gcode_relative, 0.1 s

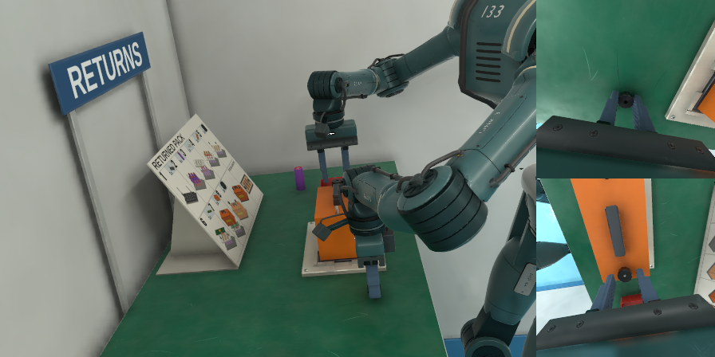R 414 -161 145, 1 -1 -100, 100 5 1, 37. L 358 119 20, 0 -1 -100, -1 -100 1, 25. Base. Camera 366 1053 593, 16 -93 -34, -98 -11 -15

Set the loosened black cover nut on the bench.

T1 G91 G1 X-0.3 Y-0.4 Z-5.5
T2 G91 G1 X-0.2 Y-0.2 Z-2.2 A0.0 B0.0 C0.0 S14.7
